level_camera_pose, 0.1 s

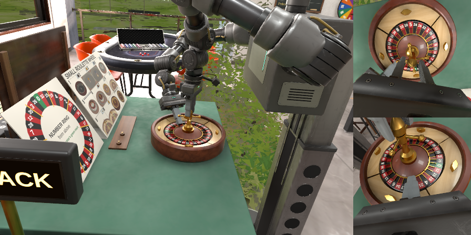R 44 498 955, 35 67 -66, -88 0 -47, 0. L 78 414 889, -1 100 0, -39 0 -92, 35. Base. Camera 557, 3 45 89, 100 -6 0
R511625489535567434412500453000 L520604472499600500461500408035 B500500500

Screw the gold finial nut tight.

R511625489535567435412500453000 L520604472499600500489500401035
